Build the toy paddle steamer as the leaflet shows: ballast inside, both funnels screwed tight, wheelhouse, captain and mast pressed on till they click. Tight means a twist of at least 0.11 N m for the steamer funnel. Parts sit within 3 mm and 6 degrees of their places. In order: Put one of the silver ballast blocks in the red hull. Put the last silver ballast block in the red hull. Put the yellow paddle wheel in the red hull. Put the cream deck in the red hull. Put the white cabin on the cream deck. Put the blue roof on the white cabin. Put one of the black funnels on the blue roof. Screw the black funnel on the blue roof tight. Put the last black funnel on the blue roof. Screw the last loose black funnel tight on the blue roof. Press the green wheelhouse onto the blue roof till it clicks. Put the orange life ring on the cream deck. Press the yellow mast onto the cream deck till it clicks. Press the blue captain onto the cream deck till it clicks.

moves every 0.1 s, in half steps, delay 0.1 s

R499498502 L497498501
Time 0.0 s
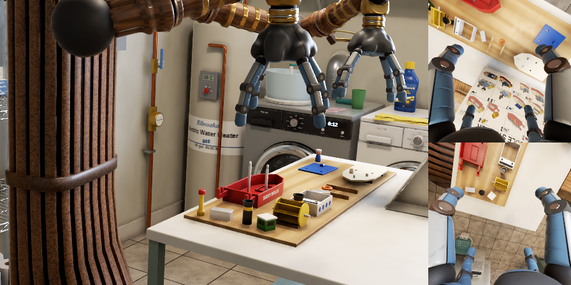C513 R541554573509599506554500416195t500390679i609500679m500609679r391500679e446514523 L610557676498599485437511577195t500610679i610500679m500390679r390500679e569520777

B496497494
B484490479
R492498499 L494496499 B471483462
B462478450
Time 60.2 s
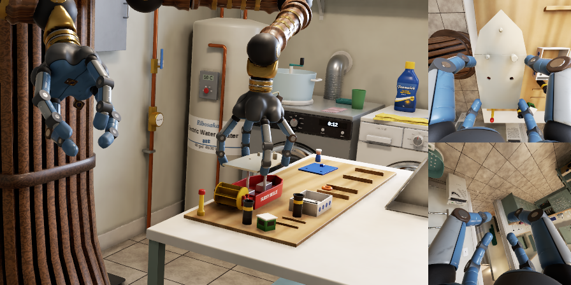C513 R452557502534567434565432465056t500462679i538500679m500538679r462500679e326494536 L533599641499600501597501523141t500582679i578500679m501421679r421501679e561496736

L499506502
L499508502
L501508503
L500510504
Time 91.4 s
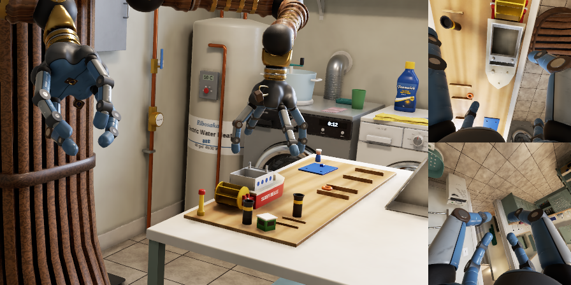C513 R452557502534567434565432465056t500462679i538500679m500538679r462500679e326494536 L543593656499600496406497466165t500593679i646500658m500409679r354500658e558500760

L565516599503478499500t500493500m500510500e469496587
L565518599502478501500t500492500m500510500e466500579
L564520601502476501500t500492500m500511500e464502574
L565522599503478499500t500492500m500511500e464502569
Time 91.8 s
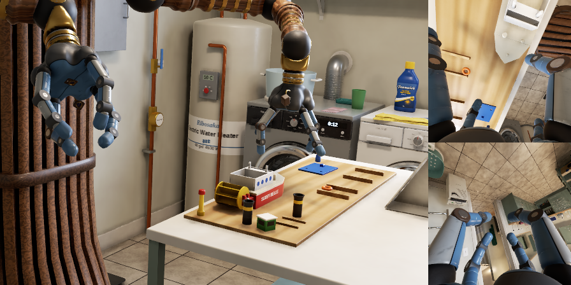C513 R452557502534567434565432465056t500462679i538500679m500538679r462500679e326494536 L560598681499600497414497449142t500584679i646500658m500422679r354500658e551500781

L565524599503478499500t500493500m500511500e464508561
L565524599503478499500t500493500m500512500e466506555
L563528599503478499500t500492500m500512500e467508549
L562530596503478499500t500492500m500512500e470512541
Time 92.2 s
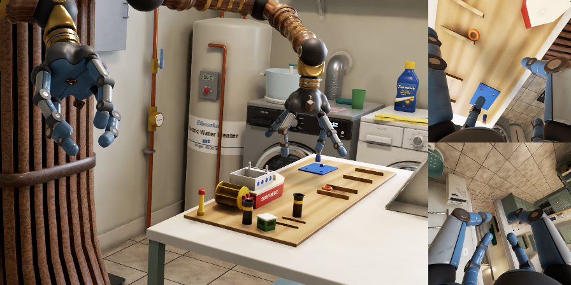C513 R452558503534567434565432465056t500462679i538500679m500538679r462500679e326494536 L575604703499600498424498435119t500575679i646500658m500436679r354500658e542500796

L561526593502478496500t500489500m500513500e474506534
L555530586501480498500t500488500m500513500e475514531
L550526575501484498500t500488500m500513495e482512520
L540528562503486499500t500487500m500513489
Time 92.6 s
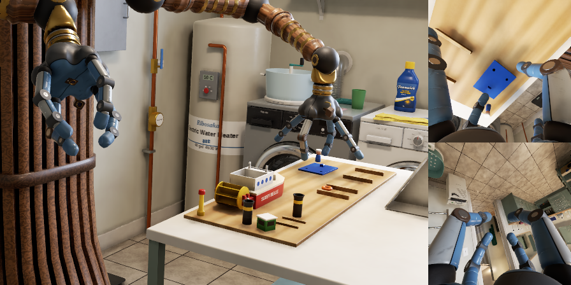C513 R452557503534567434565432465056t500462679i538500679m500538679r462500679e326494536 L588610722499600499436499423091t500561679i646500658m500451679r354500658e535503805

L530526546503488499500t500487499m500511487
L518524532t500487495m500511488
L509518519502496496500t500487490m500512493
L501508507t500490489m500512497
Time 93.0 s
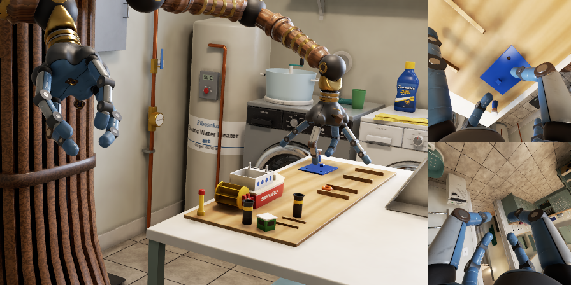C513 R452557503534567434565432465056t500462679i538500679m500538679r462500679e326494536 L594616732499600500441499419059t500545676i646500658m500466665r354500658e533507807

L499500502t500488489m500506499
L498498499500500500500t500489493m500506500
Lt500491496
Lt500495499
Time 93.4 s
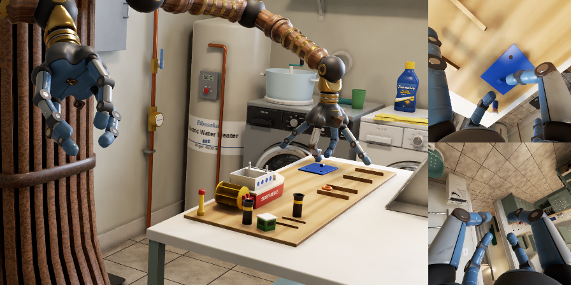C513 R452557503534567434565432465056t500462679i538500679m500538679r462500679e326494536 L594617732500600500442500419035t500530664i646500658m500475663r354500658e533507807

Lt500496500
Lt500496500
Lt500503499m500501499
Lt500498500m500500499
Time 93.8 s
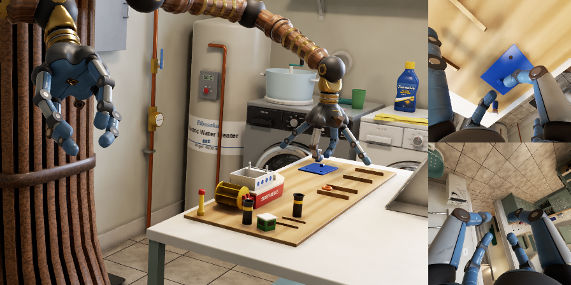C513 R452557503534567434565432465056t500462679i538500679m500538679r462500679e326494536 L595617732500600500442500419028t500525663i646500658m500477663r354500658e533507807

hold
L498498499t500496500
hold
L498498499m500500501
hold
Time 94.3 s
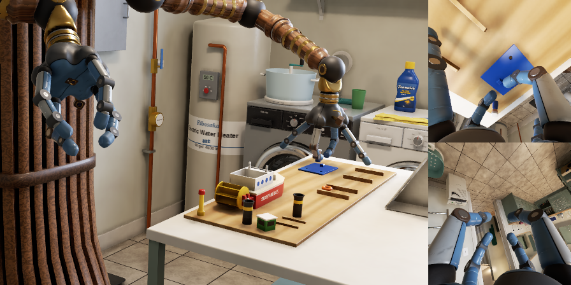C513 R452557503534567434565432465056t500462679i538500679m500538679r462500679e326494536 L595617732500600500442500419026t500523663i646500658m500477662r354500658e533507807

hold
L497514501
L497528501
L497528501
L499520502e506510492
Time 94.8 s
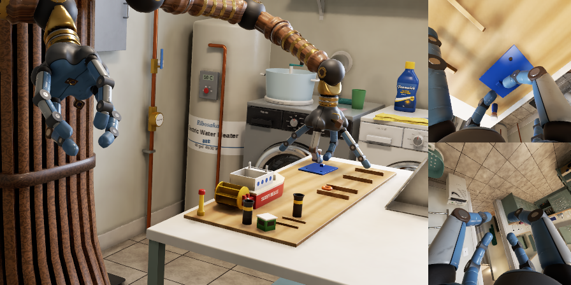C513 R452557503534567434565432465056t500462679i538500679m500538679r462500679e326494536 L594619732500600500442500419026t500523663i646500658m500477663r354500658e533510806

L497510501
hold
hold
hold
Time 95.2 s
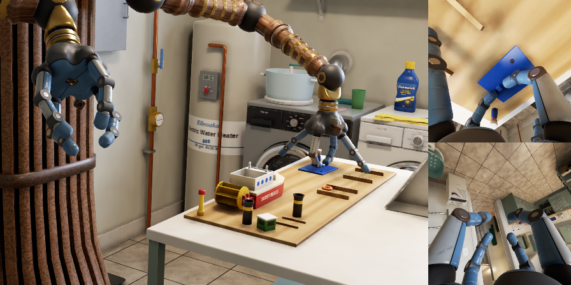C513 R452557503534567434565432465056t500462679i538500679m500538679r462500679e326494536 L594623732500600500442500419026t500523663i646500658m500477663r354500658e533511806

L500500500500502500500t500497500m500503500
Lt500495500m500506500
Lt500495500
L497498501t500495500m500506499
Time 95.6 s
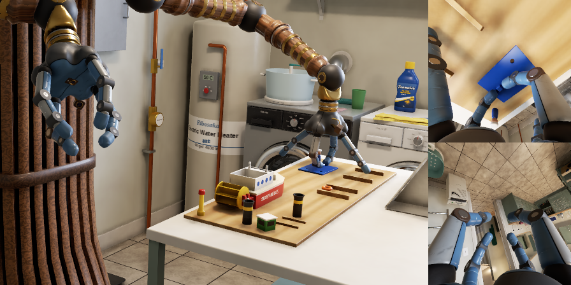C513 R452557503534567434565432465056t500462679i538500679m500538679r462500679e326494536 L595623732500600500441500419021t500520663i646500658m500480663r354500658e534511806

Lt500495500m500506499
Lt500495500m500505500
Lt500495500m500505500
Lt500497500m500501500
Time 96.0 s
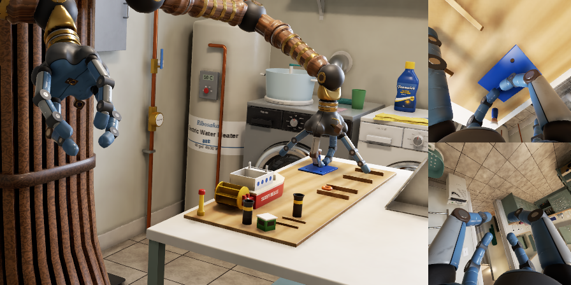C513 R452557503534567434565432465056t500462679i538500679m500538679r462500679e326494536 L594623732500600500441500419008t500514663i646500658m500486663r354500658e533511806

Lt500497497i499500501m500505496r502500502
Li497500503r505500504
Lt500496497i496500503m500507495r506500505
Li496500503r506500505
Li497500502m500507496r505500504
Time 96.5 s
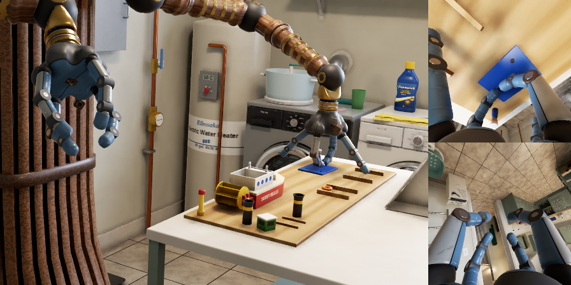C513 R452557503534567434565432465056t500462679i538500679m500538679r462500679e326494536 L594623732500600500441500419005t500513662i643500660m500487663r358500661e533511806

Lt500495497i494500505m500508495r505500504
Li493500505m500509494r505500504
Lt500494496i493500505m500510493r505500504
hold
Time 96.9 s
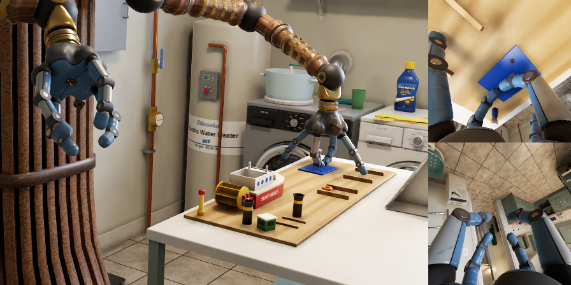C513 R452557503534567434565432465056t500462679i538500679m500538679r462500679e326494536 L594623732500600500441500419005t500512663i636500666m500487663r365500666e533511806

Lt500493495i496500503m500511492r504500502
Li496500503m500512492
L497498501t500492495i495500503m500513491r503500502
L497482501t500492494i496500502m500514490r503500502
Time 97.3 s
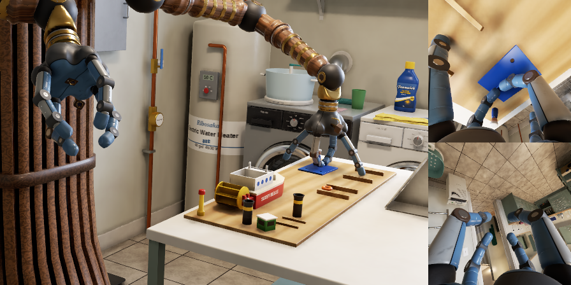C513 R452557503534567434565432465056t500462679i538500679m500538679r462500679e326494536 L594623732500600500441500419005t500512663i632500669m500487663r369500669e533511806

L496464498500502500500t500491493i496500502r504500503
L486450483500516500500i497500502m500515488r505500503
L472444461500536500500e513460491
L456446436500556500500t500489491i497500502m500516487r503500502e519462482
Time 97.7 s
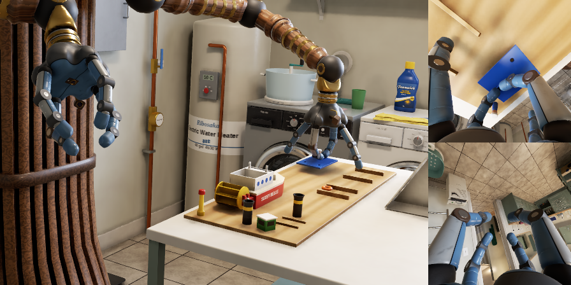C513 R452557503534567434565432465056t500462679i538500679m500538679r462500679e326494536 L592615729500600500434500425005t500512663i626500672m500488663r374500672e533507807

L446452421500570500500i496500502m500517487r504500502e527466470
L441460412499578502500e533468460
L439464411499580502500t500488490i496500502m500518485e537474453
L439468411499580502500i496500502m500519484r503500501e537482451
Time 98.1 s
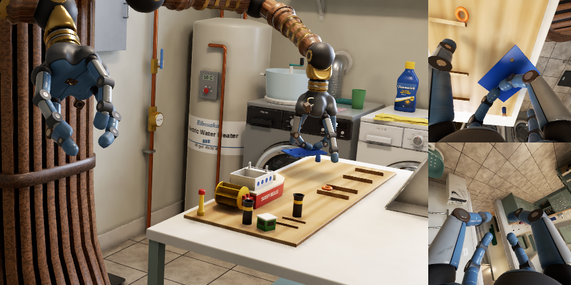C513 R452557503534567434565432465056t500462679i538500679m500538679r462500679e326494536 L582606714501600500407501463005t500512664i623500674m500488663r378500674e538498801

L439470411499580502500t500487489i496500502r504500502e537486447
L438474408499580502500i496500502m500520484r504500502e539484438
L437478410500580500500e539486432
L439478411500580500500e538490425
